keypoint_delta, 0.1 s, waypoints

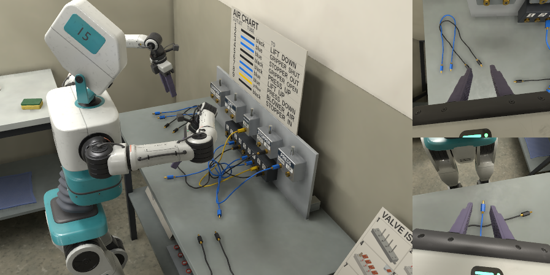R -120 1067 1552, -50 86 -3, -6 0 100, 44. L -155 931 1913, 24 96 14, 51 0 -86, 45. Base. Camera 2010, 0 52 85, 100 -1 0

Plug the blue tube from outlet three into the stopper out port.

R489512511506500493498500492 L500500500503500496498500504 B500500500
